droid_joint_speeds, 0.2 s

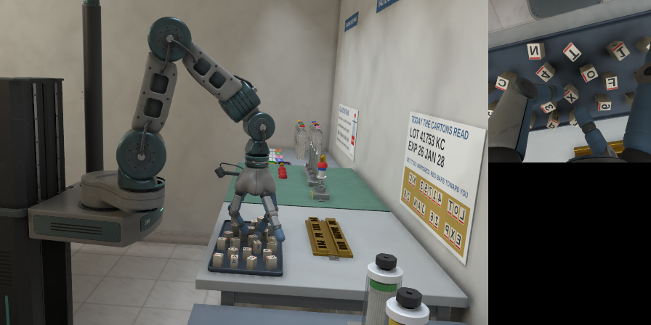R joints 37 -56 5 133 0 42 -18, 456 -9 57, 0 0 -100, 80 60 0, 26, tips 0 -23 157, 124 0 138, 0 22 158, -124 0 138. Torso joints 588. Base. Camera 570 -1082 437, -13 97 -19, 99 14 5

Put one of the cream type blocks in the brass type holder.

[-0.03, 0.03, 0.18, 0.05, 0.00, -0.23, 0.05, 0.84, 0.000, 0.000, 0.000, 0.000, 0.000, 0.000, 0.000, 0.000, 0.000, 0.000, 0.000, 0.000, 0.000, 0.000, 0.000, 0.00]
